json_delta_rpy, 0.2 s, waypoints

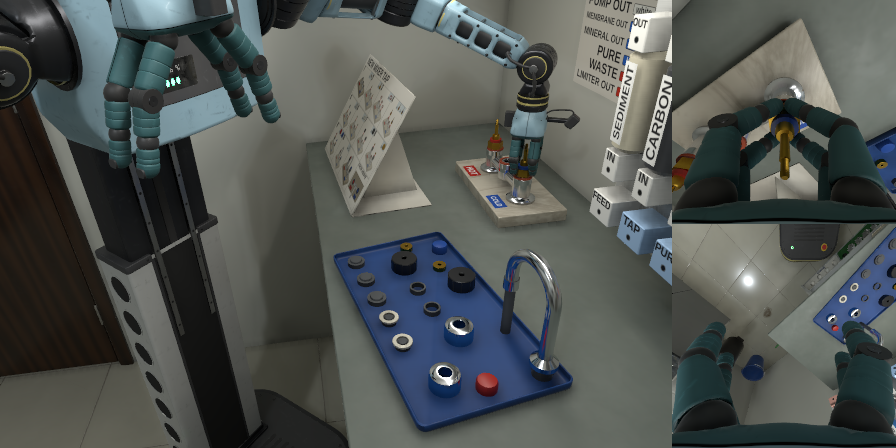R 366 -186 445, 0 0 -100, 0 100 0, 112, tips 19 -66 131, 19 66 131, -19 66 131, -19 -66 131. L 399 580 103, 0 0 -100, 20 -98 0, 0, tips 19 8 128, 19 -8 129, -19 -7 129, -19 9 129. Base. Camera 717 -435 586, -56 66 -51, 79 61 -7

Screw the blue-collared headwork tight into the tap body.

{"right": {"position": {"x": -0.1, "y": -0.6, "z": -0.1}, "rotation": {"roll": 0.1, "pitch": 0.0, "yaw": 0.0}}, "left": {"position": {"x": 0.3, "y": 0.1, "z": 0.9}, "rotation": {"roll": -0.1, "pitch": 0.0, "yaw": -37.0}, "thumb": {"thumb_x": -1.1, "thumb_y": -12.0, "thumb_z": -6.3}, "index": {"index_x": 0.0, "index_y": 22.1, "index_z": -12.7}, "middle": {"middle_x": 0.0, "middle_y": 24.1, "middle_z": -14.7}, "ring": {"ring_x": 0.0, "ring_y": -24.5, "ring_z": -14.8}}}
